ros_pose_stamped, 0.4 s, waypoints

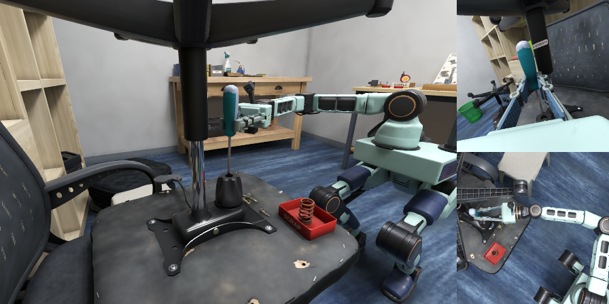R 703 -38 784, 79 61 2, 61 -79 2, 21. Base. Camera 942 390 886, -45 -83 -33, -88 47 0
pose: {position: {x: 0.7034, y: -0.0383, z: 0.7835}, orientation: {x: -0.660, y: -0.232, z: -0.679, w: 0.224}}
gripper: {position: 0.0211}
base: {forward: 0.0000, left: 0.0000, turn_left: 0.000}

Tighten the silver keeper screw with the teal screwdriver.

pose: {position: {x: 0.7086, y: -0.0412, z: 0.7861}, orientation: {x: -0.595, y: -0.387, z: -0.597, w: 0.376}}
gripper: {position: 0.0000}
base: {forward: -0.0001, left: 0.0000, turn_left: 0.000}
